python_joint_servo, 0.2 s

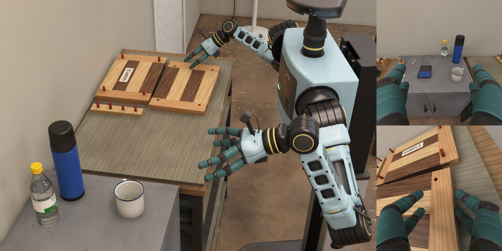R joints -22 34 59 83 77 -69 61, 349 -654 57, 76 2 -65, -28 -89 -36, 54, tips 19 -35 131, 19 35 131, -19 37 131, -19 -36 131. L joints -11 49 67 141 -92 85 -87, 386 372 408, 90 -24 -38, -27 -96 -4, 112, tips 19 66 131, 19 -66 131, -19 -66 131, -19 66 131. Torso joints 752. Base. Camera 508 1335 1222, -6 -80 -60, -100 8 -1
right.servo_j([-0.383, 0.597, 1.025, 1.443, 1.350, -1.206, 1.058])
right.gripper.move(0.054)
right.move_thumb(0.019, -0.035, 0.131)
right.move_index(0.019, 0.035, 0.131)
right.move_middle(-0.019, 0.037, 0.131)
right.move_ring(-0.019, -0.036, 0.131)
left.servo_j([-0.196, 0.852, 1.174, 2.459, -1.609, 1.475, -1.525])
left.gripper.move(0.112)
left.move_thumb(0.019, 0.066, 0.131)
left.move_index(0.019, -0.066, 0.131)
left.move_middle(-0.019, -0.066, 0.131)
left.move_ring(-0.019, 0.066, 0.131)
torso.move(0.752)
base.move(0.000, 0.000, 0.000)

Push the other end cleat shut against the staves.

right.servo_j([-0.398, 0.639, 1.062, 1.484, 1.356, -1.254, 1.114])
right.gripper.move(0.031)
right.move_thumb(0.019, -0.023, 0.131)
right.move_index(0.019, 0.023, 0.131)
right.move_middle(-0.019, 0.037, 0.132)
right.move_ring(-0.019, -0.024, 0.131)
base.move(0.000, 0.000, -0.001)
